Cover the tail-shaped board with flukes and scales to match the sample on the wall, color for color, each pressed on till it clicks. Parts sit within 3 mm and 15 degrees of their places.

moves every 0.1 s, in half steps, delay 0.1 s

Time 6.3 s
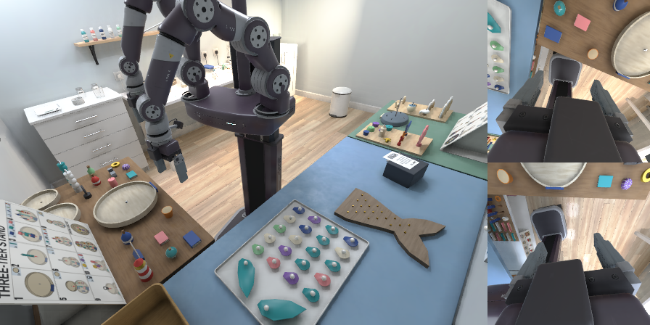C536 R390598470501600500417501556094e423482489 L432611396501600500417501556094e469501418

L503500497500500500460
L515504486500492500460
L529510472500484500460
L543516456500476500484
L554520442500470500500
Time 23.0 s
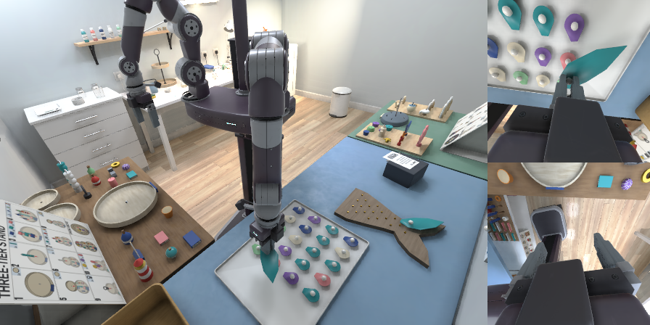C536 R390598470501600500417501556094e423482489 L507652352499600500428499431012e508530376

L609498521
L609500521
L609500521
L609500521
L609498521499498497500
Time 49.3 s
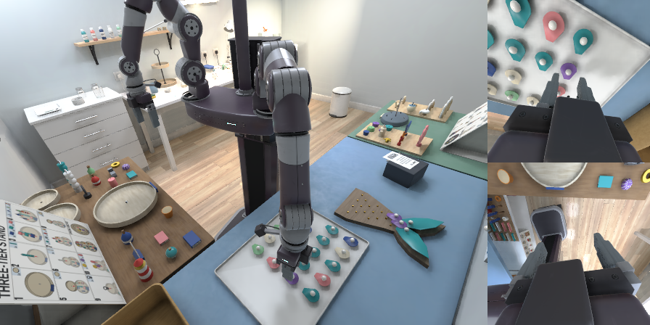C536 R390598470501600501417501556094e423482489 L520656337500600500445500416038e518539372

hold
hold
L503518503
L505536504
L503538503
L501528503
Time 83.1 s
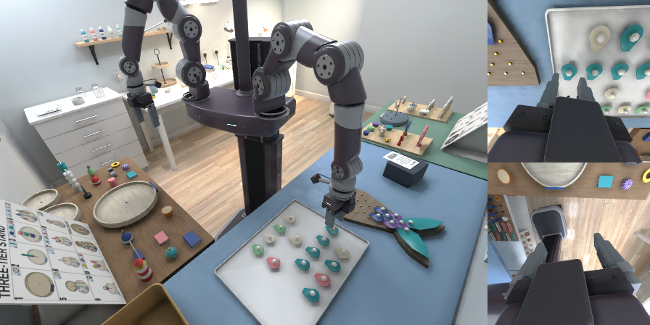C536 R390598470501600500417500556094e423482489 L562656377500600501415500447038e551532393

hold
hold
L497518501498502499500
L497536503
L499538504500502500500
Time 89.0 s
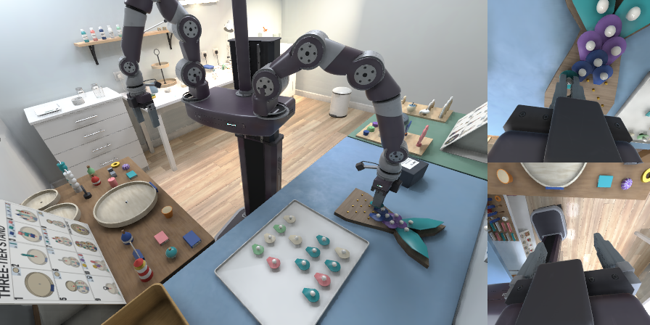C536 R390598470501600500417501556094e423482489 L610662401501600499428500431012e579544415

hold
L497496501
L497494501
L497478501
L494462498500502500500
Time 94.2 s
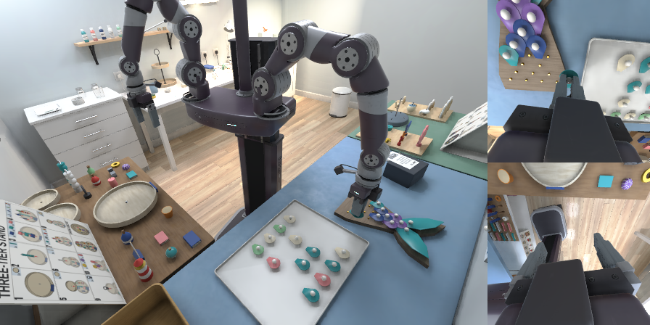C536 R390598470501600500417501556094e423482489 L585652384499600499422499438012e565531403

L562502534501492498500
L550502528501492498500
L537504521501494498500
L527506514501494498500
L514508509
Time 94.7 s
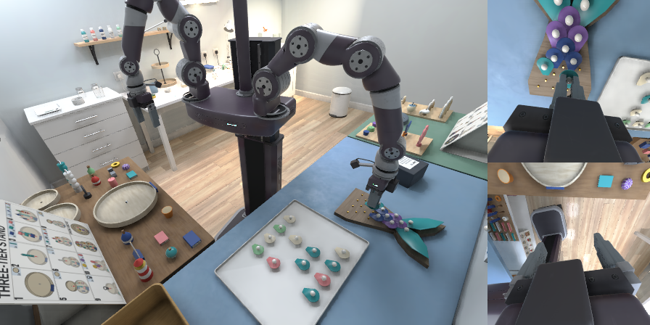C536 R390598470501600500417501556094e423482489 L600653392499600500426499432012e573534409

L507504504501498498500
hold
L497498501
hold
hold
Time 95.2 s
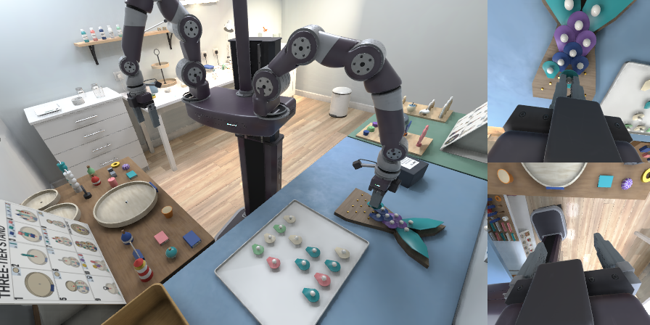C536 R390598470501600500417500556094e423482489 L602654394500600500428500431012e574536410

hold
L497510501
L497520503
L499522502
L499520502
L497518501
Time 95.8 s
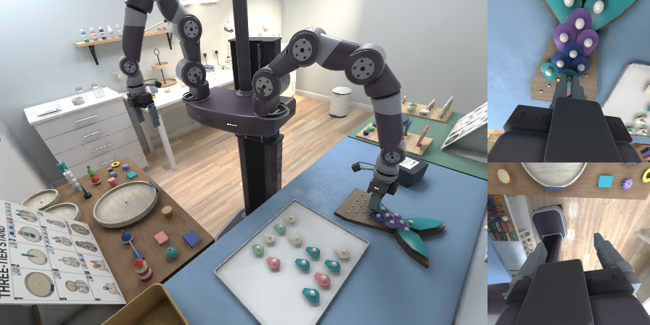C536 R390598470501600500417501556094e423482489 L602658394500600500428500431012e575539410

L497516501
L498514499
L497514501
L497520501
L497524501
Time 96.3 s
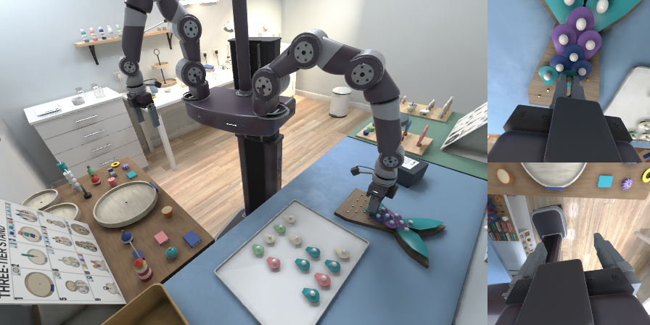C536 R390598470501600500417501556094e423482489 L602661394501600500428500431012e576542409

hold
hold
hold
L495508502
L495502502501500503512
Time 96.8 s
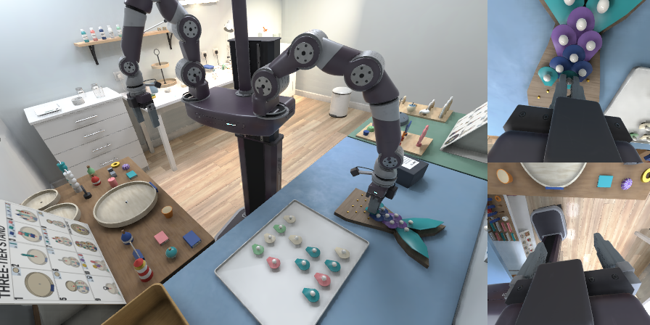C536 R390598471501600500417501556094e423482489 L603662394501600499428500431012e576543409

L495500502
L497498501
hold
L500494500
L500476500
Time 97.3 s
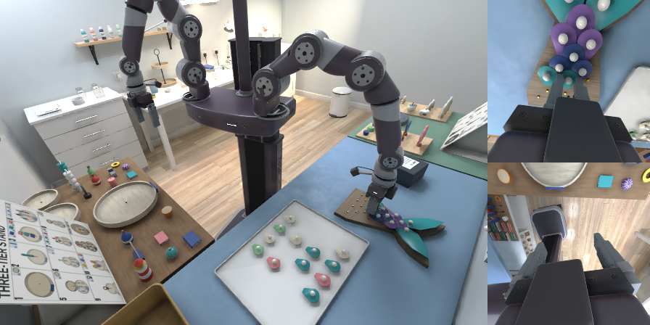C536 R390598470501600500417500556094e423482489 L602662394500600500428500431024e576543409

L494460498
L477456481
L457460460500498500514
L438474441
L427488430
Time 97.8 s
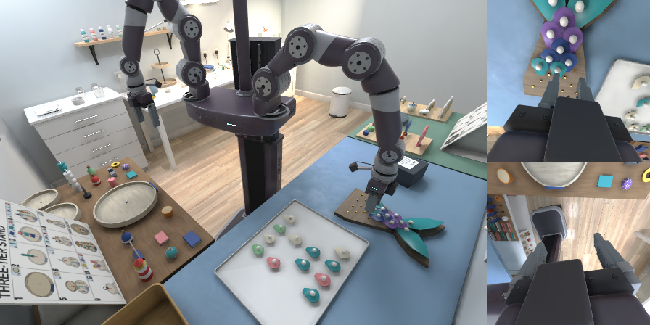C536 R390598470501600500417500556094e423482489 L596653388500600500428500430038e572534407

L422496425
L422498425
L422498426
L420500426499498502500
L420500424
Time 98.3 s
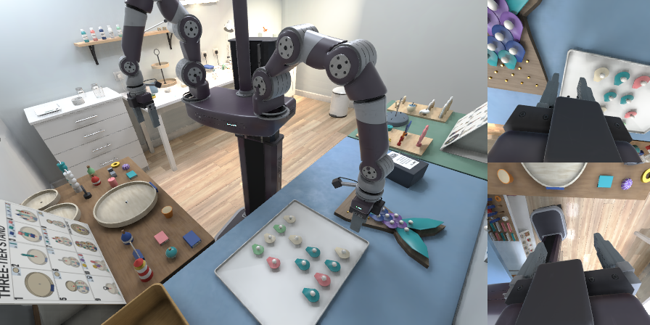C536 R390598470501600501417500556094e423482489 L576652368501600501429501430038e558533393

L422500426
L428500433497500501500
L434502439
L447506450
L458510462
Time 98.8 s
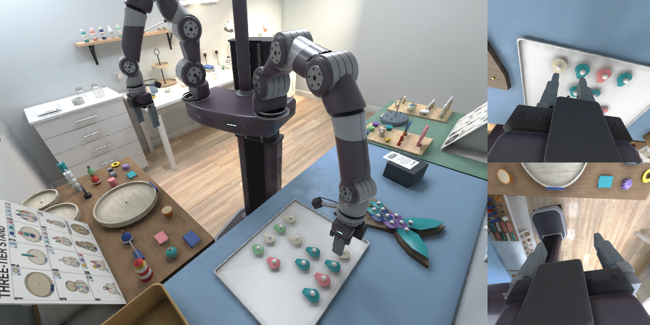C536 R390598470501600501417500556094e423482489 L557653350501600501429501429038e544535382

L474514478
L487514487497498501500
L495508496
hold
L499498502
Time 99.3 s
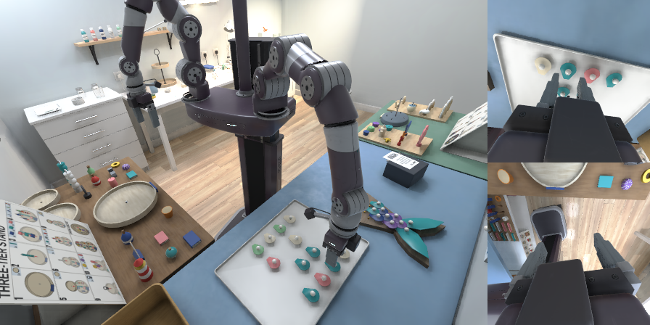C536 R390598470501600501417500556094e423482489 L552656345500600500430500429038e540539379

hold
hold
L501518503500502500500
L503538503
L503540503
L501530503
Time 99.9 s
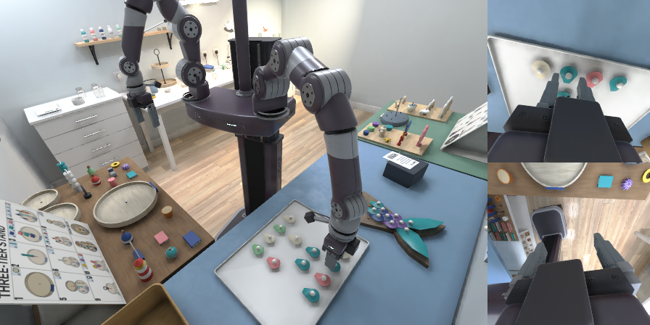C536 R390598470501600500417501556094e423482489 L553661345500600500429500429038e540543378

L499514502
hold
L499498504
L499498504500500500462
hold
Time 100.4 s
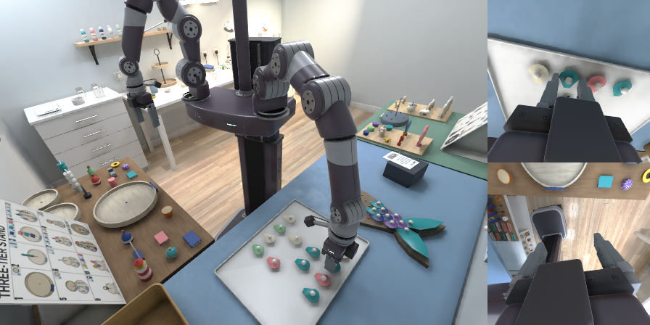C536 R390598470501600501417501556094e423482489 L553665345500600500429500429037e541547377

hold
hold
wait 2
L499488502
L499470502
L508454509
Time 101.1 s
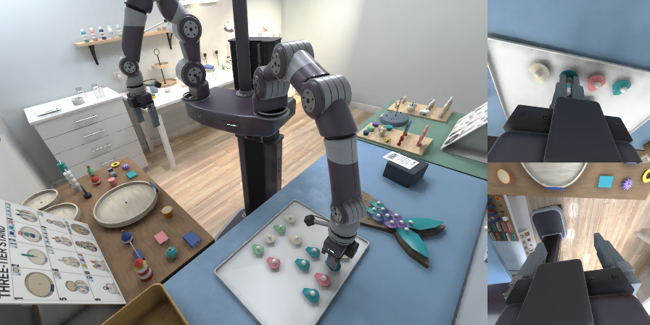C536 R390598470501600501417500556094e423482489 L553663345500600500429500429012e541546378

L521444524
L541452542500502500500
L559470561
L571488571
L575496572
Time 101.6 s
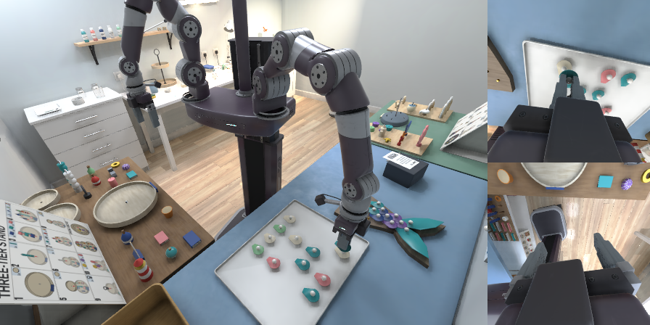C536 R390598470501600501417501556094e423482489 L563652355500600499429499430012e546535384

L574498574
L574498574
L570498573
L566498567
L559500561
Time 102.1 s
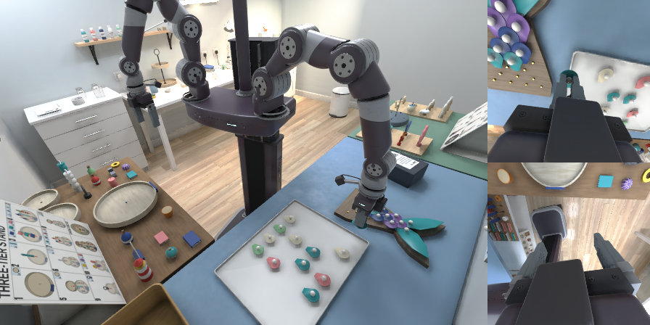C536 R390598470501600500417501556094e423482489 L582652374499600499429499430012e561533395

L552502552503502499500
L543502542
L531504532
L519506524501500498500
L512506515
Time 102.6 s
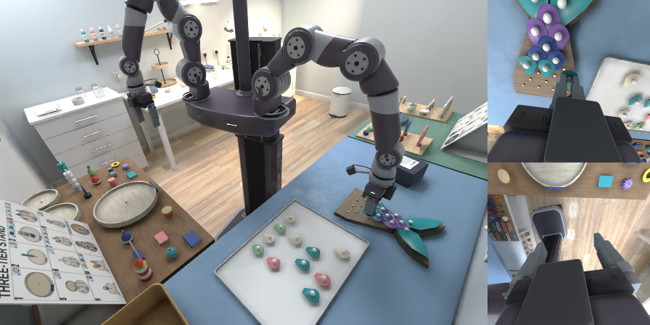C536 R390598470501600500417501556094e423482489 L594653385499600500428499431012e569534404

L506504506
hold
hold
hold
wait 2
L497510503
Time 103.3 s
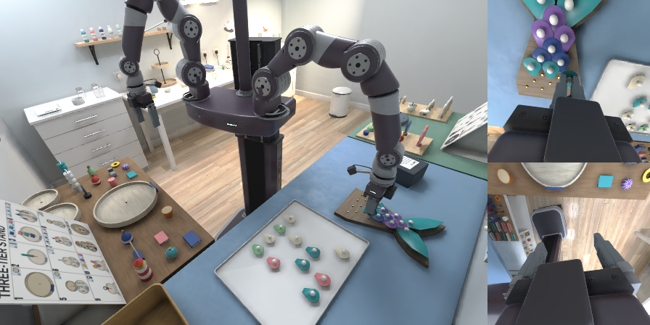C536 R390598470501600500417500556094e423482489 L595654387500600500428500431012e571535405

L497520503
L497524501
L499520502
L499518502
L497514501
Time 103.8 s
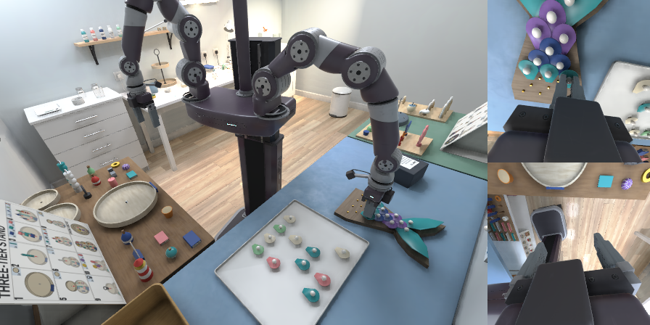C536 R390598470501600500417500556094e423482489 L595660387500600500428500431012e572539404

L497514501
L497514501
L497520501
L497522501
L497522501
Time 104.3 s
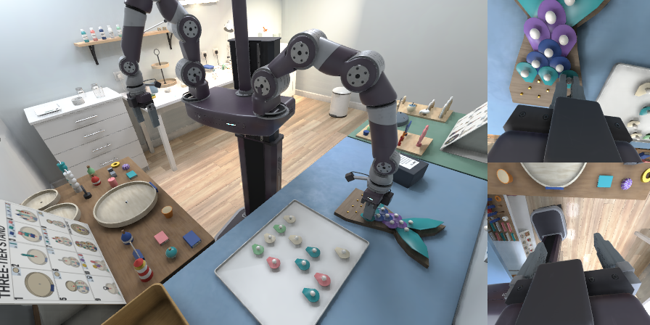C536 R390598471501600500417501556094e423482489 L595662387500600500428500431012e572542404

hold
hold
hold
L497508503
L495500502502500501512
L495498502
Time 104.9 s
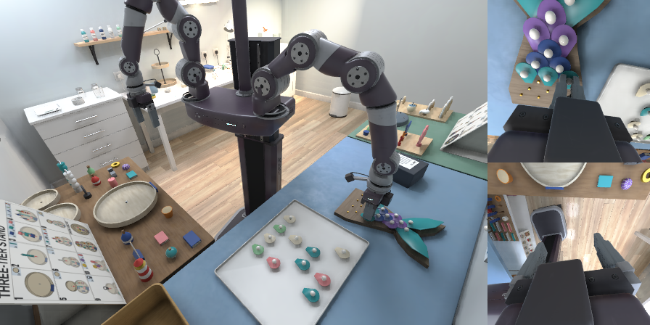C536 R390598470501600500417501556094e423482489 L595662387500600499428500431012e572542404

L497498501
hold
L497494501
L497478501
L496462501500498500500
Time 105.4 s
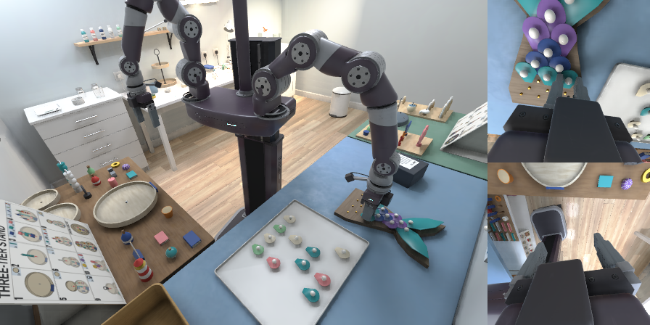C536 R390598470501600500417500556094e423482489 L595662387500600500428500431024e572542404

L473456499500496500500
L444460498500496500514
L419472495499494502500
L403486494499494502500
L396496494500494500500
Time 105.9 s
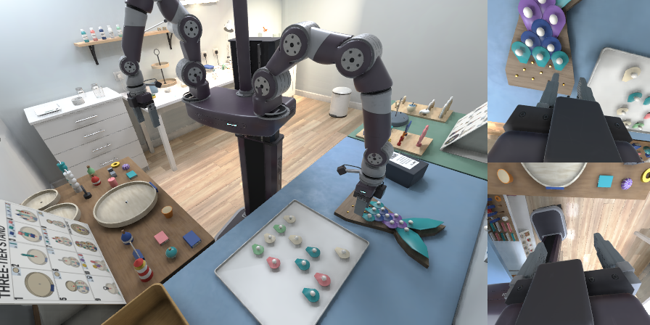C536 R390598470501600500417500556094e423482489 L585653386500600500431500428038e565531403

L396500494500494500500
L396500494499494502500
L394500493499496502500
Re498500499 L394498493499496502500e426496483
L396498494501494503500e419496489
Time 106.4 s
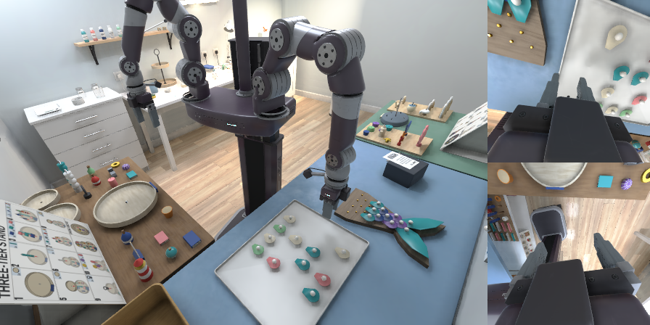C536 R390598470501600501417500556094e423482489 L557652384501600500434500425038e550527395

L396498494502494501500
L397500492500494500500
L406500491500494500500
L417500490499494502500
L431506491
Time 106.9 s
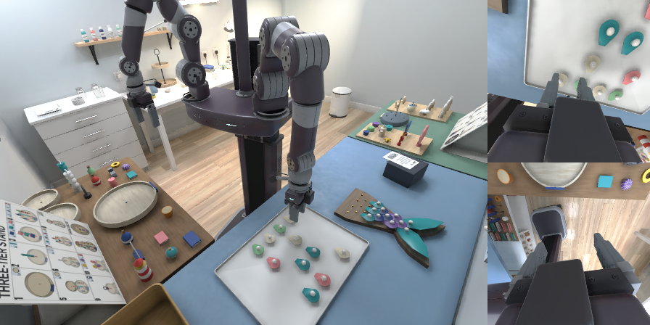C536 R390598470501600501417500556094e423482489 L530653383501600500439501421038e528526388

L448510493499496504500
L466512495
L482510496499498502500
L492506497
hold
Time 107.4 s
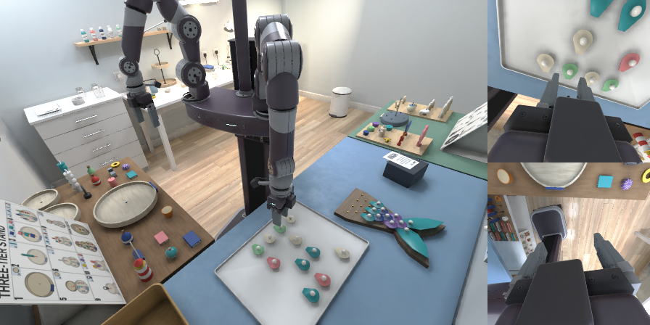C536 R390598470501600500417501556094e423482489 L517656382500600500442500419038e517529390

hold
hold
hold
L500520500
L501540498
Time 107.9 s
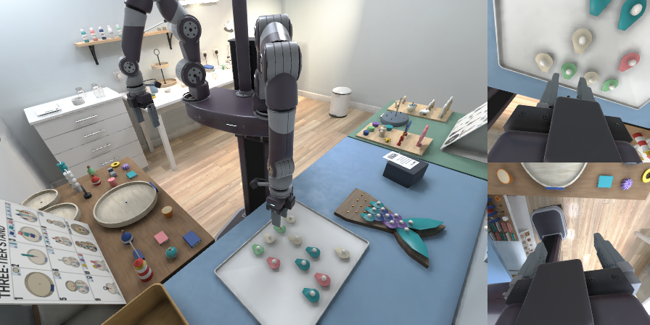C536 R390598470501600500417501556094e423482489 L517656382500600500442500419038e517530391

L501540498
L502530501
L501514503
L499502502
hold
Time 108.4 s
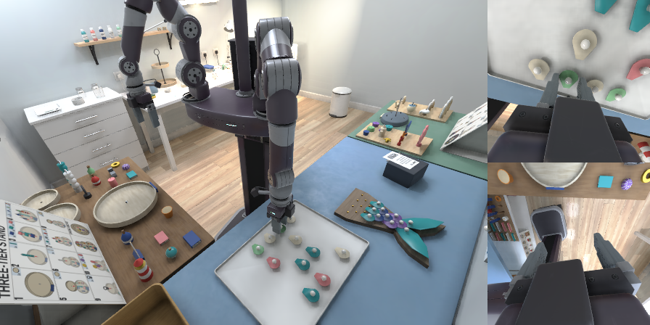C536 R390598470501600500417501556094e423482489 L517665382500600500442500419038e517538390

L500498500500500500462
hold
hold
L501500503
hold
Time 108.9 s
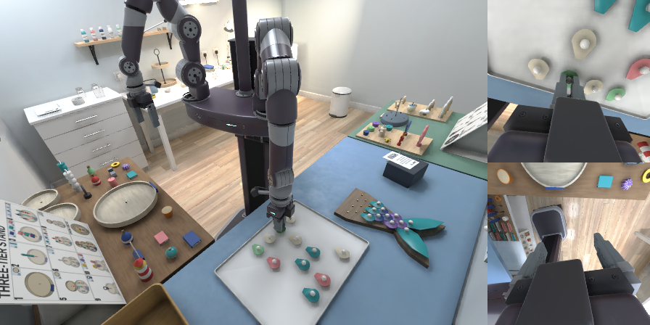C536 R390598470501600500417501556094e423482489 L517665382500600500442500419012e517538390

hold
hold
L499480502500502500500
L504458501
L525446507500502500500
L550448513500504500500
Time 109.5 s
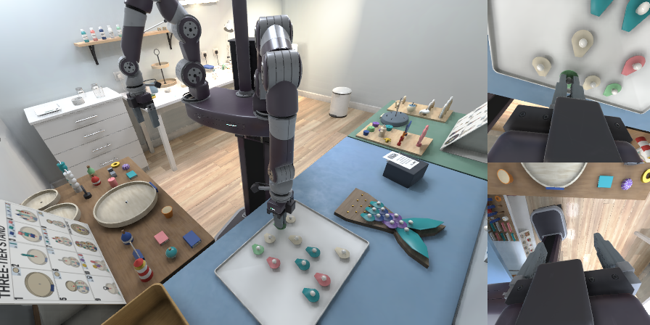C536 R390598470501600501417501556094e423482489 L518659382500600500441500419012e517534391

L578464520500506500500
L597484525
Re500498500 L607496528501504498500e590494497
L608500531501506496500e596496491
Re499496497 L606504530501506498500e599500496
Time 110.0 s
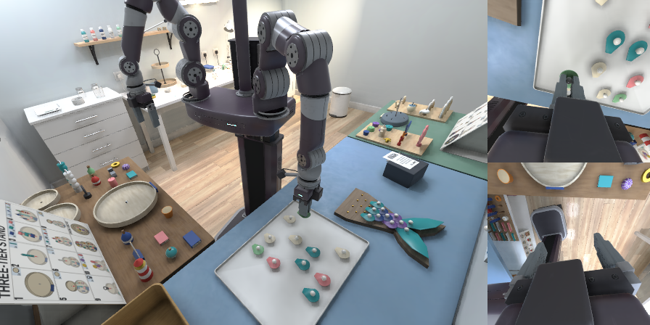C536 R390598470501600500417501556094e423482489 L541652387499600500437499422012e534526398

L603504531e591504512
L605502532500504500500e579506534
Re505504504 L609498529e568508542
L609498529501504498500
L607498528501506496500
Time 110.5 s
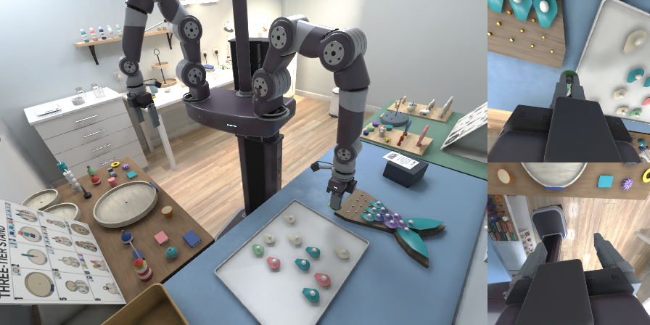C536 R390598470501600500417501556094e423483489 L570652393499600500434499425012e556527404

L601500526501506496500
L593500524501506498500
L579500521501504498500
L568500517501504498500
L552502514501504498500
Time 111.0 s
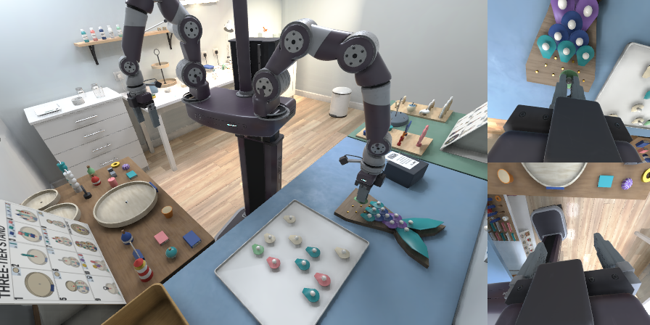C536 R390598470501600500417501556094e423483489 L594653399499600500430499428012e570531413

L538504511501504498500
L525506507
L511506504500502500500
L506502502
hold
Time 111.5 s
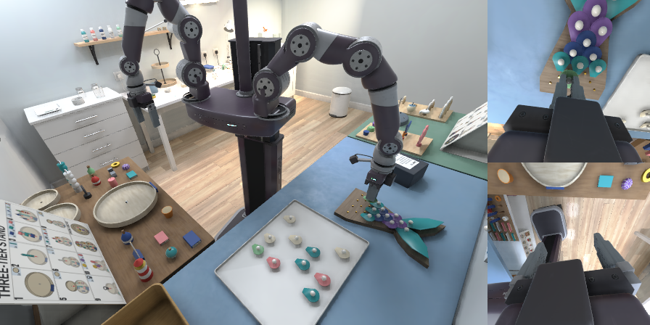C536 R390598470501600500417501556094e423483489 L602654401499600500428500430012e575535415

hold
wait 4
L496498499
hold
L497498501
hold
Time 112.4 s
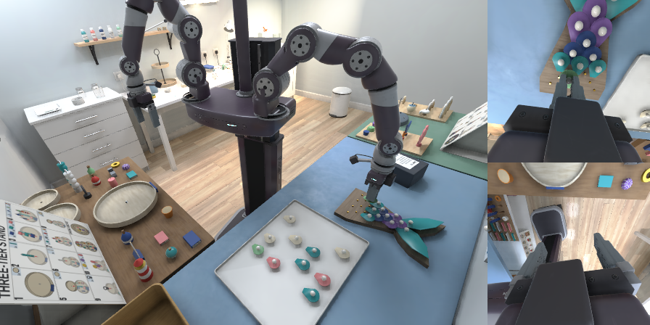C536 R390598470501600500417500556094e423483489 L602654401499600500428500430012e575535415

hold
L497510501
L497520503501502498500
L497522501
L498520499
L500518500498500499500
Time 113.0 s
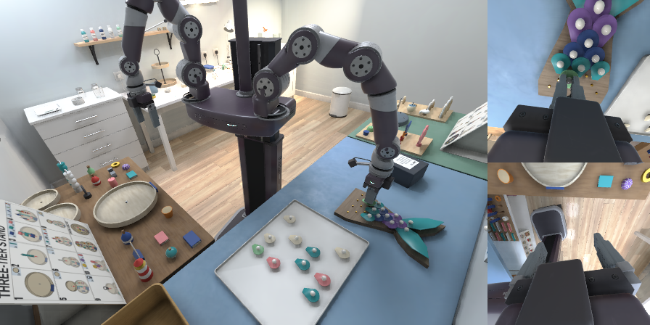C536 R390598470501600500417501556094e423483489 L602659401500600501428500431012e575538414

L499516502
L497514501
L497514501
L497520501
L497522501
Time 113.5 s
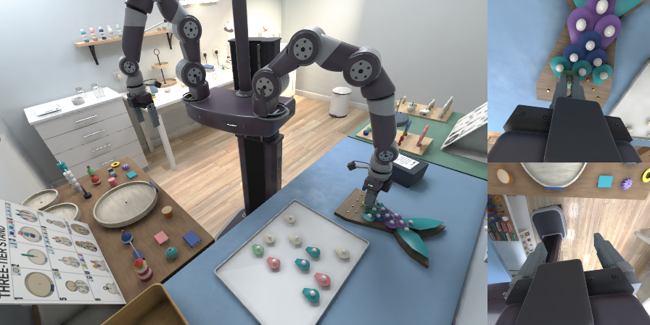C536 R390598470501600500417501556094e423483489 L602662401501600499428500431012e576542414

L495522502
hold
hold
hold
L497508503
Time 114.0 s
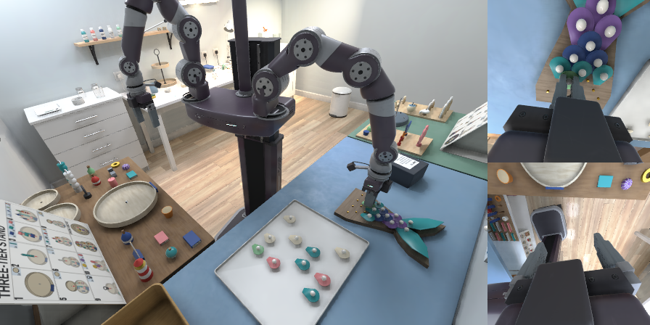C536 R390598470501600500417501556094e423483489 L602662401501600499428500431012e576542414

L497500503501500503512
hold
L497498503502500501500
hold
L496494501
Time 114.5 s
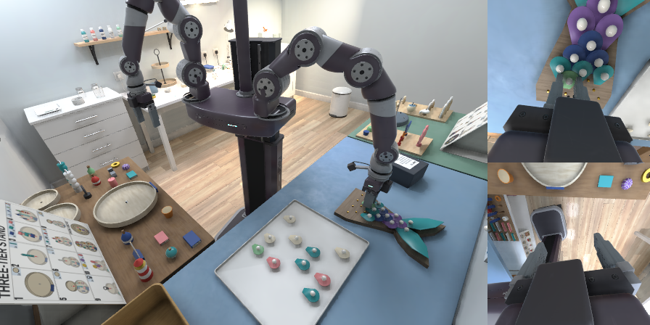C536 R390598470501600500417500556094e423483489 L602662401500600500428500431024e576542414

L498478499
L494462498
L474456491
L445462481500502500500
L421474471
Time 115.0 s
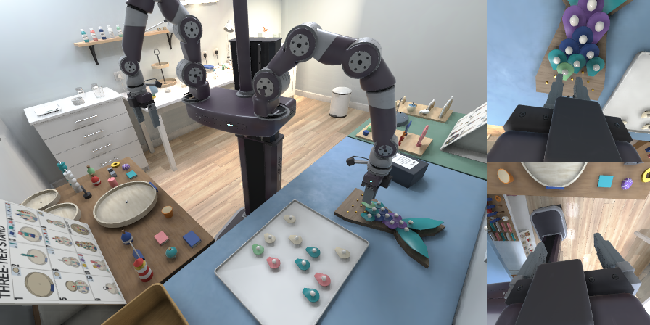C536 R390598470501600500417500556094e423483489 L598655400501600500428500431024e574535414

L408488466500504500514
L402498464
L400500464499502502500
L400500464499502502500
L400500464499504502500
